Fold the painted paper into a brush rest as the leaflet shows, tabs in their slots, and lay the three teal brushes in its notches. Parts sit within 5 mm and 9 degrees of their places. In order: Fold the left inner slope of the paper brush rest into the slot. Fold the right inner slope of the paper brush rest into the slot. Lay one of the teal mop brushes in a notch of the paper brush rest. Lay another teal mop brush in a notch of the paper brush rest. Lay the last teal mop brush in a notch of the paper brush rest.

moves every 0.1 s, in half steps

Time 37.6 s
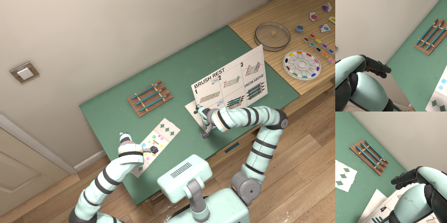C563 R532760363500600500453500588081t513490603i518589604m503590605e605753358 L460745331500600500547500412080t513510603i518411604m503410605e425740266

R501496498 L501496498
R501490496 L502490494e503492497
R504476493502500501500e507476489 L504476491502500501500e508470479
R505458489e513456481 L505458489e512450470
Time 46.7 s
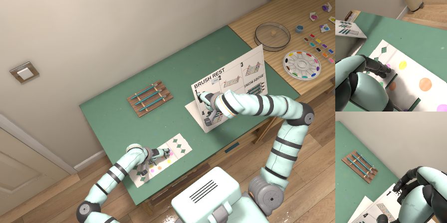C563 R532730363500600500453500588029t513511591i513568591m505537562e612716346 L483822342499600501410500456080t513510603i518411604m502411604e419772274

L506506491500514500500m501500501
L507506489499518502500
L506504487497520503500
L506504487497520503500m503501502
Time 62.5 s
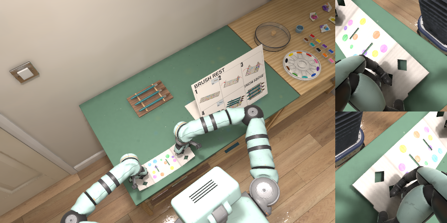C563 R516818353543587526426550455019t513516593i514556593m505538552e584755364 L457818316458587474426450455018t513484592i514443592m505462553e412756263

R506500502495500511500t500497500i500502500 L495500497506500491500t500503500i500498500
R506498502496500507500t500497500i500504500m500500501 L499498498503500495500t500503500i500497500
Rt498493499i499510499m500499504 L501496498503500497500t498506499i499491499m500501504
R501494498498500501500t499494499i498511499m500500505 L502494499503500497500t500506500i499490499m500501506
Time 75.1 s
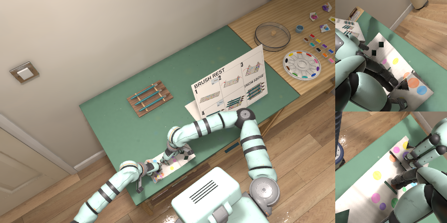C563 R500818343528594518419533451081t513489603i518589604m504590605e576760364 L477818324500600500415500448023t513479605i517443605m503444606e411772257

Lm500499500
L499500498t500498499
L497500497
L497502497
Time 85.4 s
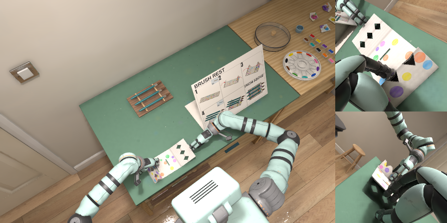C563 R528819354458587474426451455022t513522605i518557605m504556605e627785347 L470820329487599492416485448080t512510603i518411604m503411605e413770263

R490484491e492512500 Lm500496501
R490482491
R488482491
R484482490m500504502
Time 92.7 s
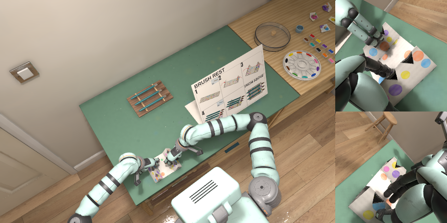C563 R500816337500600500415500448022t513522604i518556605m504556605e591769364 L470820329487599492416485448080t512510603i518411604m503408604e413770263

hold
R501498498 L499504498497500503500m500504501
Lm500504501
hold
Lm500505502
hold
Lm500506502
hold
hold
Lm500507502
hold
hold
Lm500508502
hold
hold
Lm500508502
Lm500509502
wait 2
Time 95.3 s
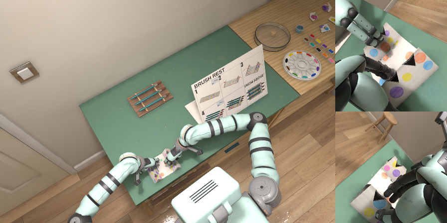C563 R500816337500600500415500448022t513522604i518557605m504556605e591769364 L470820329487599492416485448080t512510603i518411604m503415605e413770264

hold
Lm500503502
Lm500502501
Lm500501501
Lm500500501
Lm500499501
Lm500498501
Lm500498500
Lm499497500
Lm499496500
hold
Lm500495500
hold
Lm500494500
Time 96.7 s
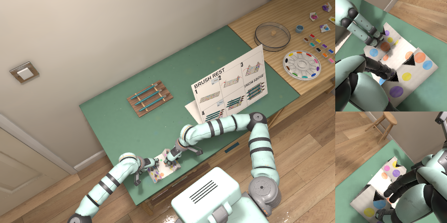C563 R500816337500600500415500448022t513522604i518557605m504556605e591769364 L470820329487599492416485448080t512510603i518411604m504413606e413770263

hold
Lm499493499
hold
Lm499492499
hold
Lm499492499
R502496501 Lm499491499
R502480501
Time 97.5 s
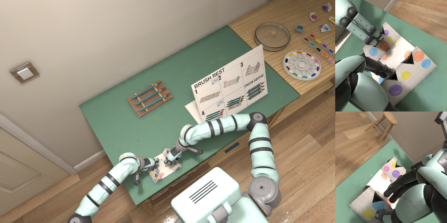C563 R500815337500600500415500448022t513522604i518557605m504556605e591769364 L470820329487599492416484448080t512510603i518411604m503409605e413770263

R502462499
R514444502 L493504513
R532434504 L480504528m500498501
R563442512 L470504544m499500501
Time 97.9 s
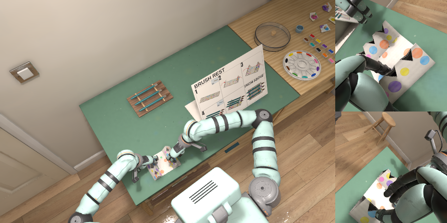C563 R505803338499600500415500448022t513522604i518557605m504556605e594762364 L467820333487599492416485449080t512510603i518411604m505403604e413770265

R594458519 L460504556m498503502
R612466521 L457504561m497506502
R617466520 L456504563m497507502
R613468519 L455504562m496509502
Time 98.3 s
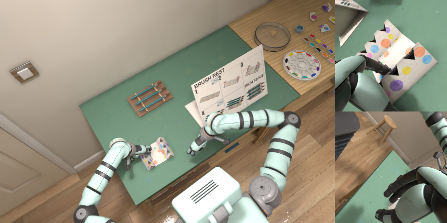C563 R530795343499600501414499448022t513522604i518557605m504556605e618755356 L459820347487599492415485449080t512510603i518411604m505404604e417771272

R610470521 L453504562m496509502
R599472518 L453506560m496508502
R583474514 L454506558m497507502
R563480511 L460506549
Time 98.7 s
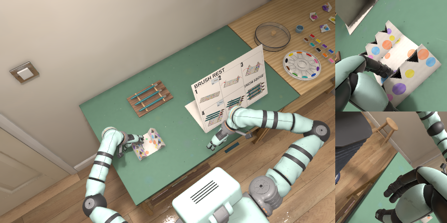C563 R550790346499600500414499448022t513522604i518557605m504556605e637744341 L450820360487599491415485449080t512510603i518411604m504411605e424772281

R545486510 L469504537m497505501
R525492507 L480490522
L490474506m497502501
L498448499m500498500
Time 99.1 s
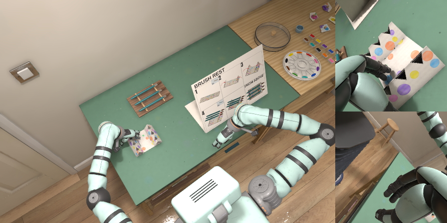C563 R554789348499600500415499448022t513522604i518557605m504556605e641741335 L446817364486599491416483449080t512510603i518411604m501414606e428770286

R502496494 L501432496m502496499
L501438496e502462507
L501452496
L499472498
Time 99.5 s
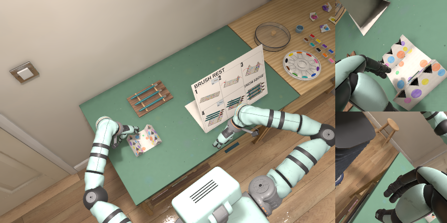C563 R555789347500600500415500448022t513522604i518557605m504556605e641740335 L446805364485599491416483449080t512510603i518411604m503411605e427763286

L499490498
hold
hold
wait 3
R499498496 L499498496
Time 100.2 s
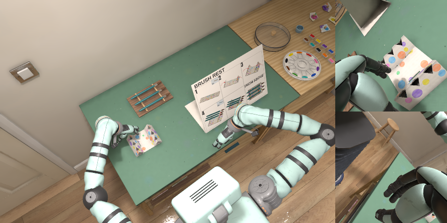C563 R555789347500600500415500448022t513522604i518557605m504556605e641740335 L446805364485599491416483449080t512510603i518411604m503411605e427762286

hold
hold
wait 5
Lm500503500
Li498500500m500520498
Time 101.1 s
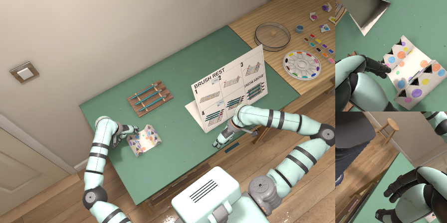C563 R555789347500600500415500448022t513522604i518557605m504556605e641740335 L446805364485599491416483449080t512510603i518411604m503412605e427762286

Li496500500m501543483
Li495500499m502547463
Li497500500m502531462
Lm501512475
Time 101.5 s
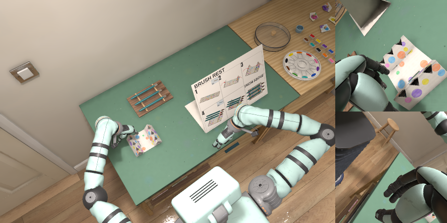C563 R555789347500600500415500448022t513522604i518557605m504556605e641740335 L446805364485599491416483449061t512510603i513411604m505462569e427762286

hold
Lm500501495
hold
hold
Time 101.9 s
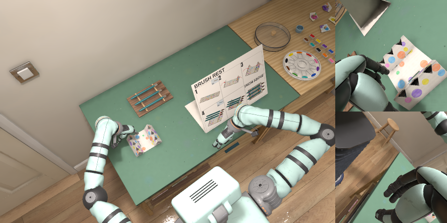C563 R555789347500600500415500448022t513522604i518557605m504556605e641740335 L446805364485599491416483449060t512510603i513411604m505463563e427762286

hold
L491496496502490499500t500493501i499503501
L479496492506476500500t500489498i499508501
L469498492509462498500t501485492i500511497
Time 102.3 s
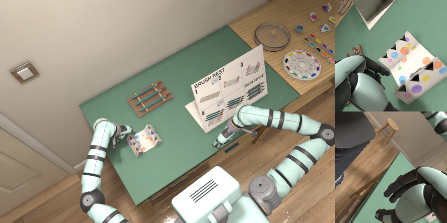C563 R555789347500600500415500448022t513522604i518557605m504556605e641740335 L443805364487599492423485438050t512502603i512416605m505463562e424762283

L461498490511452497500t500486487i500511492
L455496490513446497500t500490489i500512487
L451496489514442495500t501489493i500510489
L451498489514442495500t502490498i501510494
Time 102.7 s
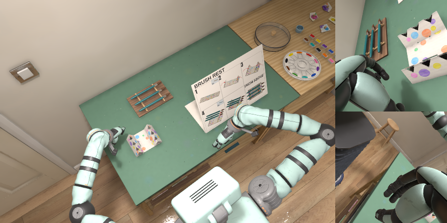C563 R555789347500600500415500448022t513522604i518557605m504556605e641740335 L433805362492600497456494411027t513487591i513432592m505463562e417762272

L451498489513442497500t501492499i501510498
L451496489513440497500i501505500
L451496489514440495500t500497500i501505500
L453496490514440495500t500498500i500504500
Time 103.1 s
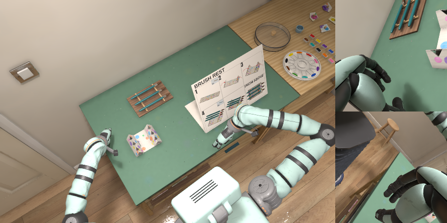C563 R555789347500600500415500448022t513522604i518557605m504556605e641741335 L422805361495600504500504400017t514481591i514440592m505463562e412760263

L453498490513442497500t500499500i500504500
L457498491513444497500t500498500
L461498492513450497500t500500499i500503499
L469496494509460498500t501493497i502509496m500500498
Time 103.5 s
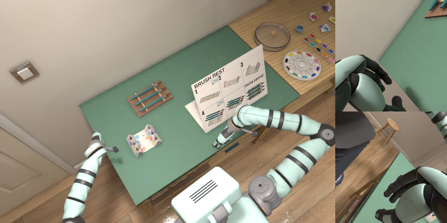C563 R555789347500600500415500448022t513522604i518557605m504556605e641741335 L413805359494599511539512409013t514479590i514443591m505463562e410759259

L479496494506472500500t500500499i500501500m500501500
L491496496504484501500t500500501i499498501m500500501
Li499495502
L501496498t500501501
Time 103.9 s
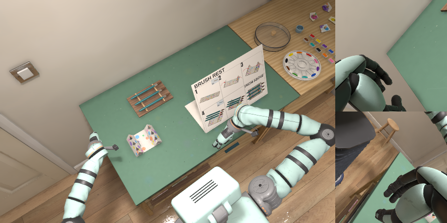C563 R555789347500600500415500448022t513522604i518557605m504556605e641741335 L411805359493599513548514413013t514478591i514443592m505463563e410759259

hold
hold
L501498498
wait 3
B501498500
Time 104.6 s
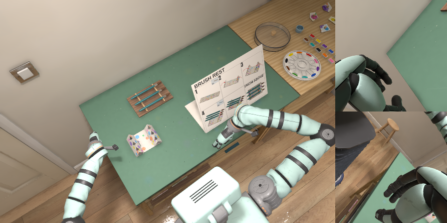C563 R555789347500600500415500448022t513522604i518557605m504556605e641741335 L411805359493599513548514413013t514478591i514443592m505463563e410759260

B502491501
B505482502
L507496504 B508473503
B510464504
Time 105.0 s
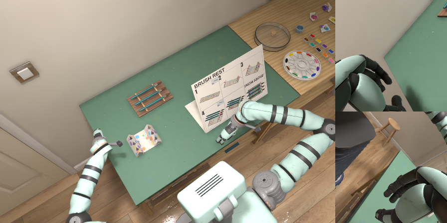C563 R560788354500600500415500447022t513522604i518557605m504556605e646741341 L416805365493599513549514414013t514478591i514443592m505463563e416759265

B512456506
B514449506
B515444507
B517440507
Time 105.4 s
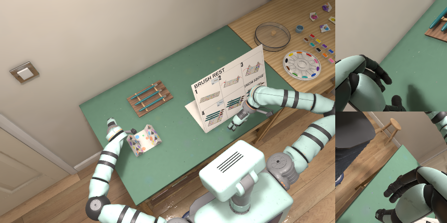C563 R575789371500600500416500446022t513522604i518557605m504556605e660741359 L431805379493599512550514415013t514478591i514443592m505463563e432759278

B518437507
R502498501 B518435508
B518435508
B517437507
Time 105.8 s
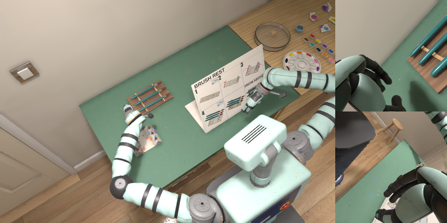C563 R594789392500600500417500444022t513522604i518557605m504556605e678741382 L450805397492599512552514416013t514478591i514443592m505463563e452759295

L501496496 B516441507
B515445507
B514450506
B512458505
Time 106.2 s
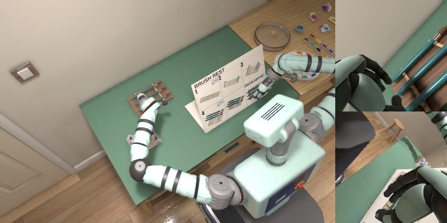C563 R609789410500600500418499442022t513522604i518557605m504556605e694741402 L464805412492599512554514417013t514478591i514443592m505463563e469759311

B509466504
B507474503
B505483502
hold
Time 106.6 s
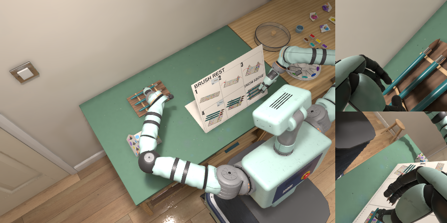C563 R615789418499600500419499441022t513522604i518557605m504556605e701741413 L470805419492599512555514417013t514478591i514443592m505463563e477759319

hold
hold
hold
hold
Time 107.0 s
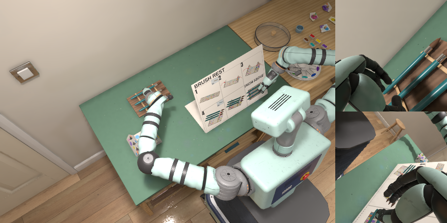C563 R614788417500600500419500441022t513522604i518557605m504556605e701741413 L470805418492599512555514417013t514478591i514443592m505463563e477759319

L513508506
L521520508500502500500
L523532508500504500500
L521542508
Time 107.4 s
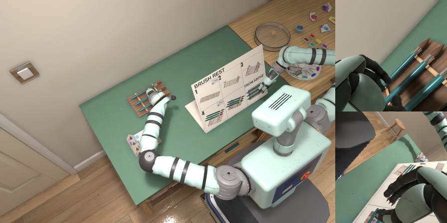C563 R614789418500600500419500442022t513522604i518557605m504556605e701741413 L474811420492599512553514417013t514478591i514443592m505463563e478762321

L514542504500502500500
L506538500
L503530497
L501520498
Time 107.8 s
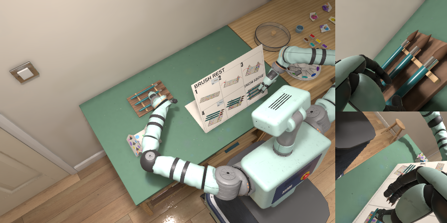C563 R614789418500600500419500441022t513522604i518557605m504556605e701741413 L475819421493599512553514416013t514478591i514443592m505463563e479767322

L501516498
L501512498
L501506498
hold
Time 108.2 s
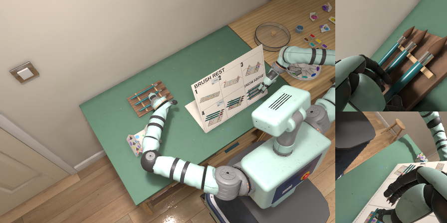C563 R614789418500600500419500442022t513522604i518557605m504556605e701741413 L475822421493599512553514416013t514478591i514443592m505463563e479769323

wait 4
L499496498
hold
hold
hold
Lt501495500i501505500
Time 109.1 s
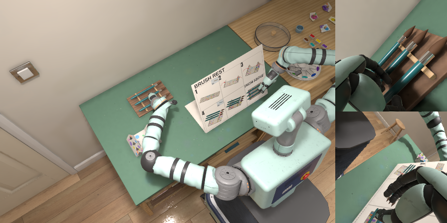C563 R614789418500600500419500441022t513522604i518557605m504556605e701741413 L475822421493599512553514416013t514478591i514443592m505463563e479769323

hold
hold
Li500505500
Li500505500
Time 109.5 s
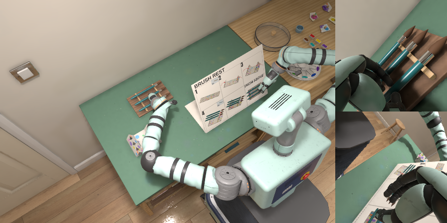C563 R614789418500600500419500441022t513522604i518557605m504556605e701741413 L475822421493599512553514416005t515474591i515449592m505463563e479769323

Lt499503500i500505500
L501496498t500504500i501505500
Li501505500
Li501505500
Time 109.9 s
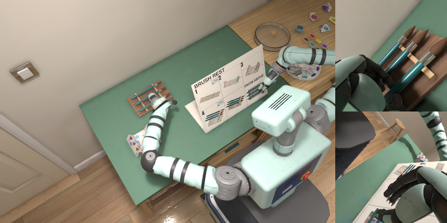C563 R614789418500600500419500441022t513522604i518557605m504556605e701741413 L475822421493599512553514416006t515477591i516454592m505463563e479769323

Lt500498499i500501499
Lt500495498i500502497m500500498
Lt500493498i500504497m500500497
L501486498i501505497
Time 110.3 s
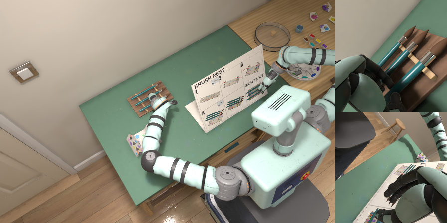C563 R614789418500600500419500441022t513522604i518557605m504556605e701741413 L475821421493599512553514416003t515474590i516454591m505463561e479769323

L501468498t500495498i501506497m500500497
L501450496t500494498i501507497m500500497
L500434492
L493438471501500502500m500500497
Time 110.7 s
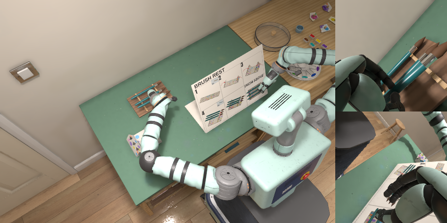C563 R614789418500600500419500441022t513522604i518557605m504556605e701741413 L474810419492599512553515416002t514474590i516455592m505463557e478764321

L479454437507500506500e483468438
L469474407511502505500
L462488393511502505500m500500498
L459496388511502507500
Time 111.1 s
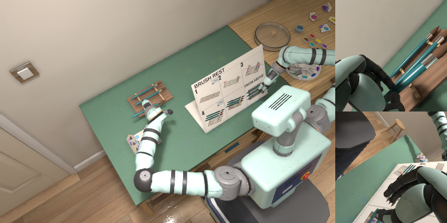C563 R614789417500600500419500441022t513522604i518557605m504556605e701741413 L467805400487597520551524417002t514474590i516455592m505463555e475757301

L459500388513502507500
L465500398511502507500t501495498m500499498
L472504412509502504500
L478512434507500504500
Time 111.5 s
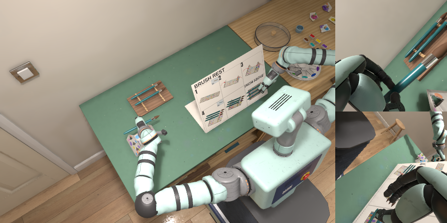C563 R614789417500600500419500442022t513522604i518557605m504556605e701741413 L459806379483594528549533419003t514474590i516455592m505462553e478751278

L488520460
L495518480
hold
L501498498
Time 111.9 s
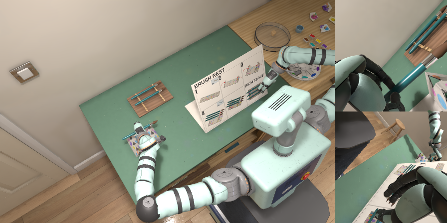C563 R614789418500600500419500441022t513522604i518557605m504556605e701741413 L458810376482594529549534419003t514474590i516455592m505462553e479750275

hold
hold
L501512496502500499500
L501526496503498497500
L501530496503498497500
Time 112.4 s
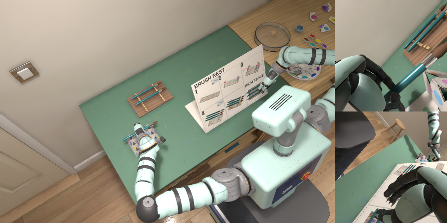C563 R614789417500600500419500441022t513522604i518557605m504556605e701741413 L458813375483594530550534420003t514474590i516455592m505462553e479751275

L501526496
L501518496501500498500
L501510498
L501504498
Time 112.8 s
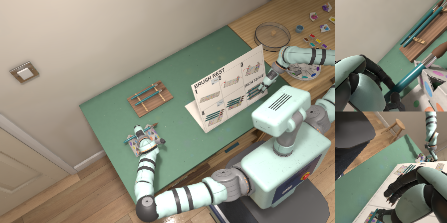C563 R614789417500600500419500441022t513522604i518557605m504556605e701741413 L458818375485594530550534421003t514474590i516455592m505462553e478754275

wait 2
L502498499t500497499i501504498
Lt500501500i500501500
Li500499500
Lt500502500i500498500
Lt500502500i500498500
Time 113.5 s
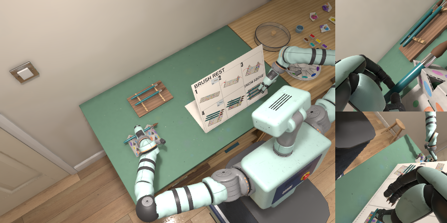C563 R614789417500600500419500441022t513522604i518557605m504556605e701741413 L458818375485594530550534420005t514475590i516453592m505462553e478754275

Lt500503500i500497500
Lt499507500i498488499m500501503
Lt500505500i499490499m500502506
Lt500501500i499493499m500502506
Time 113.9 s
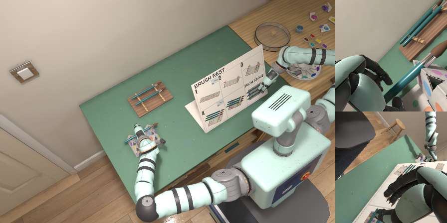C563 R614789417500600500419500441022t513522604i518557605m504556605e701741413 L458818375485594530550534420015t514481590i514443592m505464557e478754275

Lm500501506
L503484497t500497500m500500504
L504464493m500499503
L507444498t500499500
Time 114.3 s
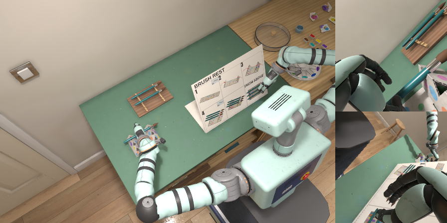C563 R614789417500600500419500441022t513522604i518557605m504556605e701741413 L458813375485594530550534421013t514479590i514443591m505464562e479752274

L507432512498500499500
L509440544496500499500
L515464585493498496500e475524578
L520486613489498495500
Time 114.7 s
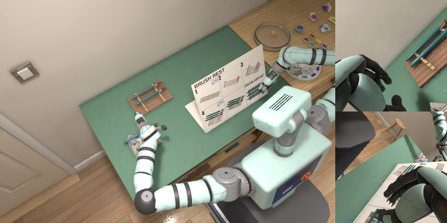C563 R614788417500600500419500442022t513522604i518557605m504556605e701741413 L461803388486596526552529420013t514478590i514442591m505463562e477751281

L522494622487500494500
L524496620489500495500
L524494620488500497500
L522496613490500497500
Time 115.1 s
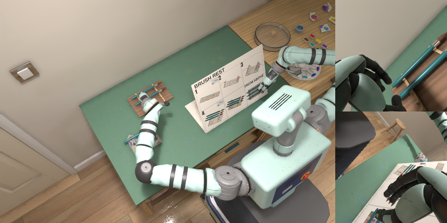C563 R614789418500600500419500441022t513522604i518557605m504556605e701740413 L466803415491598516552518417013t514478590i514442591m505463562e475758310

L521498601492498498500
L515506576494498498500
L508514548496500499500
L504516524
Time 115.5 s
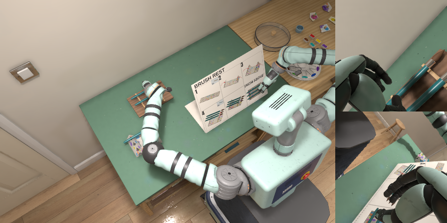C563 R614789418500600500419500441022t513522604i518557605m504556605e701740413 L469805429493599511553513416013t514478590i514442591m505463562e481761329

hold
hold
hold
hold
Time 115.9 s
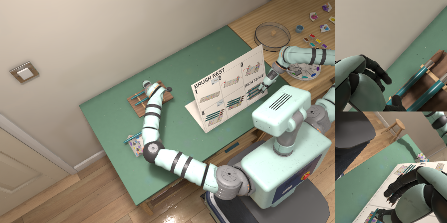C563 R614789417500600500419500441022t513522604i518557605m504556605e701740412 L469806430493599512553514416013t514478590i514442591m505463562e482762330

L499510498
L499524498e502510507
L501536498e502514507
L501540496
